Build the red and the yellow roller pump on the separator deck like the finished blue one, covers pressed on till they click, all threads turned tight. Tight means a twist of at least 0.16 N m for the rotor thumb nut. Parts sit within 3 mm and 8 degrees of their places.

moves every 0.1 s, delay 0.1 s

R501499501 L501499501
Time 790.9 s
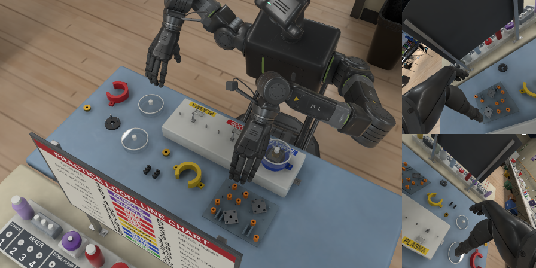C555 R476729474500600500453500412096t515488623i521606624m504606625r487607622l472604602e472695572 L529731393500600500547500588096t515512623i521394624m504394625r487393622l472396602e614713410

R502495501 L502494502e496505499
R503486503499500501500e503488503 L502484503499500501500e490508500
R503476503e505475505 L503475503e487505503
R503471503e506466504 L503470503e486499507
R502474501e505466501 L502476501e485499508
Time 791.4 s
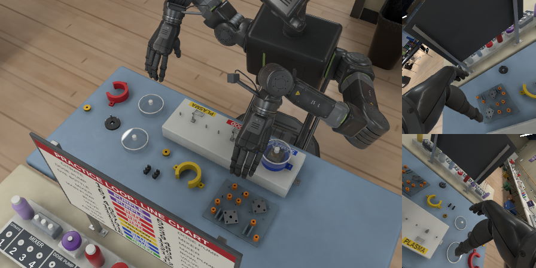C555 R476722475499600499453499412096t515488623i521606624m504606625r487607622l472604602e473691574 L530723394499600499547501588096t515512623i521394624m504394625r487393622l472396602e611715410

R500480498e504469499 L500482498e485501508
R499487496e502473499 L499490496501500499500e486504508
R499496497501500499500e499485498 L500499497e488510506
R500500499 L501502498e492510502
hold
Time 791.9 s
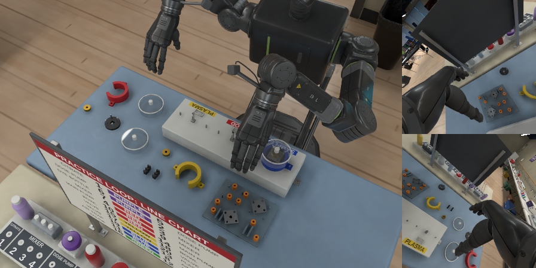C555 R476715475500600500453500412096t515488623i521606624m504606625r487607622l472604602e475676574 L529717393500600500547500588096t515512623i521394624m504394625r487393622l472396602e604716414

hold
hold
hold
B501505499
B502516496
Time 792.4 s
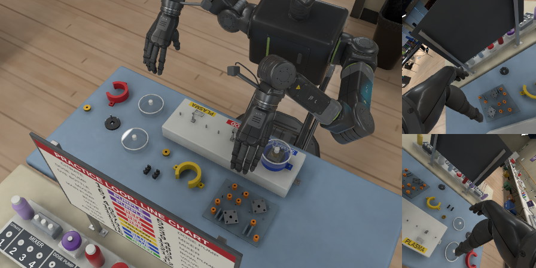C555 R476715475500600500453500412096t515488623i521606624m504606625r487607622l472604602e474677574 L529718393500600500547500588096t515512623i521394624m504394625r487393622l472396602e603717414

B504532491
B507545488
B508554486
B508556485
B508553486
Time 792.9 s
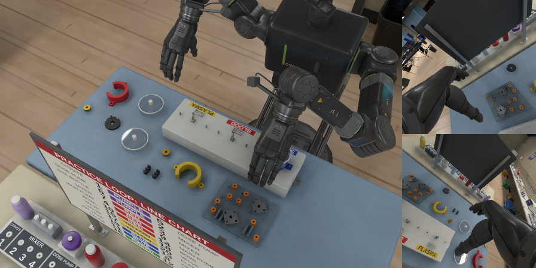C555 R491715466500600500450500413096t515488623i521606624m504606625r487607622l472604602e491676566 L542718382500600500550500587096t515512623i521394624m504394625r487393622l472396602e615718403

B507544488
B505531492
R498500503 B502515496
hold
hold
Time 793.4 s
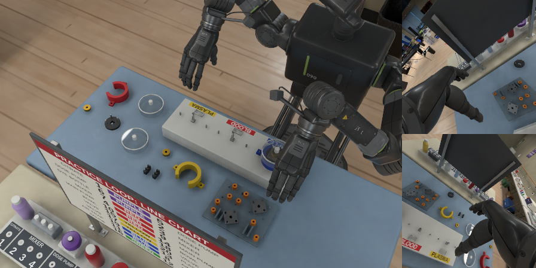C555 R503715458500600500447500415096t515488623i521606624m504606625r487607622l472604602e508677558 L551718373500600501553500585096t515512623i521394624m504394625r487393622l472396602e625717390

hold
hold
hold
hold
hold
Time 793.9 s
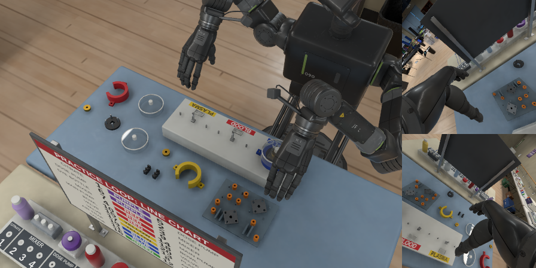C555 R502715459500600500447500415096t515488623i521606624m504606625r487607622l472604602e507677558 L550718374500600500553500585096t515512623i521394624m504394625r487393622l472396602e625717390

L500498502
hold
hold
hold
Ri498500500m500487500r500495501
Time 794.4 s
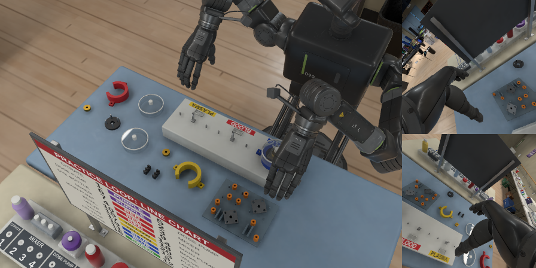C555 R502715459500600500447500415096t515488623i521606624m504606625r487607622l472604602e507677558 L550717374500600500553500585096t515512623i521394624m504394625r487393622l472396602e625717390

Ri496500500m500461491r500472499l501485506
Ri495500500m501444468r501440477l505454502
Rm502454454r502442452l507437477
Ri498500500m502477460r505467448l506453454
Rm501494479r503492468l504482458
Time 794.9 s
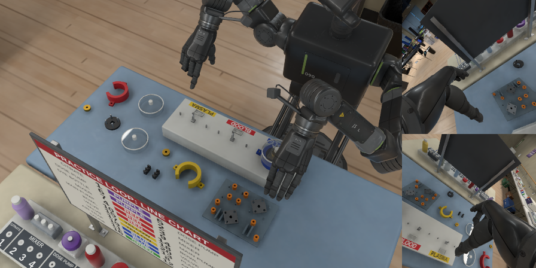C555 R502715459500600500447500415072t515488623i516604624m505546587r490542587l477546594e507677558 L550717374500600500553500585096t515512623i521394624m504394625r487393622l472396602e625717390

Rr500499492l500499479
Rr500500498l501500496
Rr499500498l501500497 L506501500
L516506500e518500493
Rr500500498l500500499 L530512499e538499487
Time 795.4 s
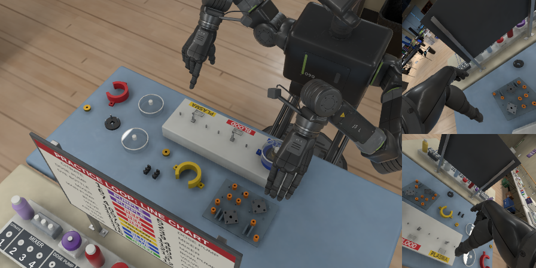C555 R502716459500600500447500415072t515488623i516605624m506544575r490540567l479538561e507677558 L551718374500600500553500585096t515512623i521394624m504394625r487393622l472396602e625718390

Rl500500499 L543517499e554497485
L553523499e565498487
L558525499e573498492
L561527499e571507497
L560527499e566517502
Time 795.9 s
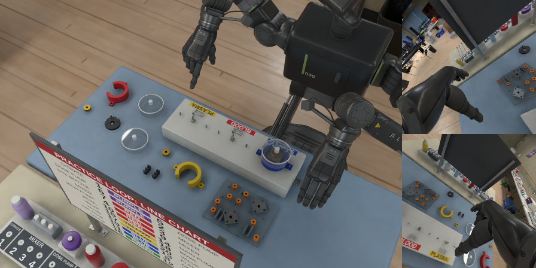C555 R502715459500600500447500415072t515488623i515605624m506544575r490540566l479539559e507677558 L575729374500600499553501585096t515512623i521394624m504394625r487393622l472396602e654717384

L560528499e564520508
L560528498
L560527499
L560527499
L558526499
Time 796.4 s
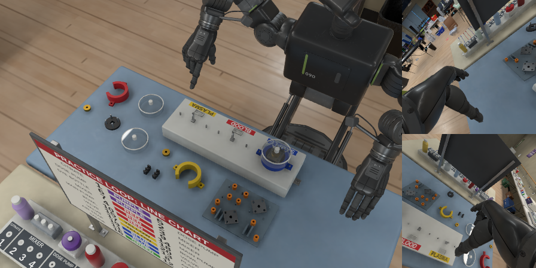C555 R502715459500600500447500415072t515488623i515605624m506544575r490540566l479539559e507677558 L605744373500600500553500585096t515512623i521394624m504394625r487393622l472396602e688726389

L555524499
L546521500
L533518500
L519513500
L508506500
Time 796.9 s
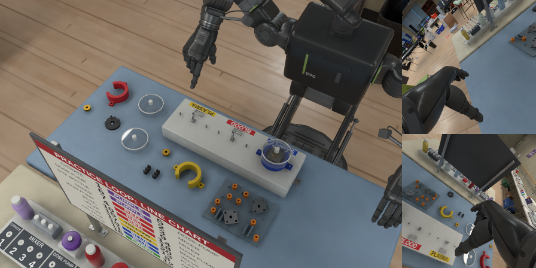C555 R503715459500600500447500415072t515488623i515605624m506544575r490540566l479539559e507677558 L629756372500600500553500585096t515512623i521394624m504394625r487393622l472396602e716728408

hold
hold
hold
L500499500
hold
L500499500
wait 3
R498499501
R494497503499501500500
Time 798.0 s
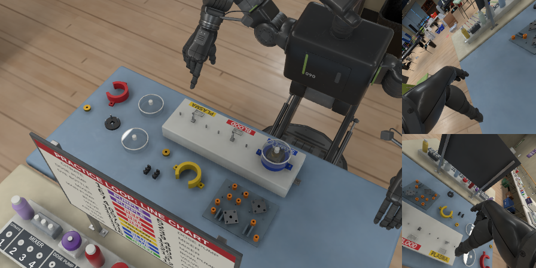C555 R502715459500600500447500415072t515488623i515605624m506544575r490540566l479539559e507677558 L630757372500600500553500585096t515512623i521394624m504394625r487393622l472396602e718728410

R489495505498503500500
R485494508497504500500e502506510
R480493511496504499500e503507512
R476492513496505499500e502509514
R472492516495506499500e501512515
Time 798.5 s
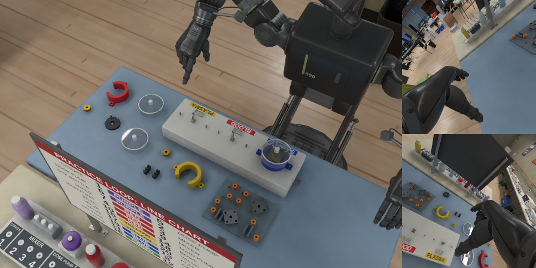C555 R496713462501600496443497418072t515488623i515605624m506544575r490540566l479539559e508680562 L630757372500600500553500585096t515512623i521394624m504394625r487393622l472396602e718728410

R468493519495507499500e501515517
R465494521494508499500e500518518
R462496523494508499500e499520518
R461499526494508498500e499522518 L500499500
R460503527494508497500e498524516
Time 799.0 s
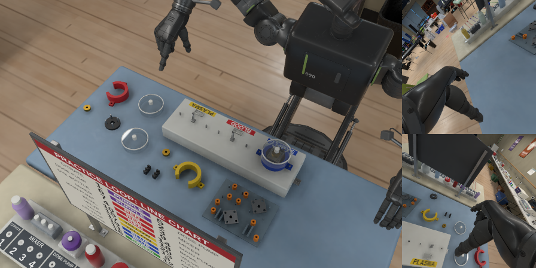C555 R480710471502599486433491426072t515488623i515605624m506544575r490540566l479539559e507688571 L630757372500600500553500585096t515512623i521394624m504394625r487393622l472396602e718728410

R460507527494507497500e497527514
R460511526494506497500
R462516524495506496500
R463520521496505496500e493529506
R465524517497504496500e490531502
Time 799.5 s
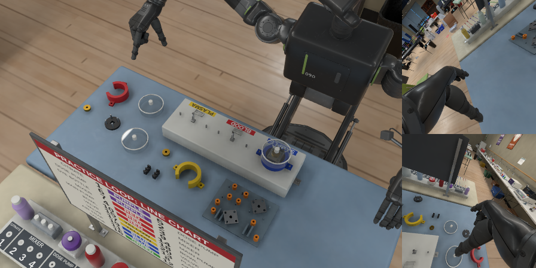C555 R459715484506596474424488436072t515488623i515606624m506544575r490540566l479539559e506702578 L630757372500600500553500585096t515512623i521394624m504394625r487393622l472396602e718728410

R468527512497503496500e488530497
R470530507498502496500e488528494
R473531502499500497500e487527491
R476530497501499498500e486525488
R478528493502499498500e485519484
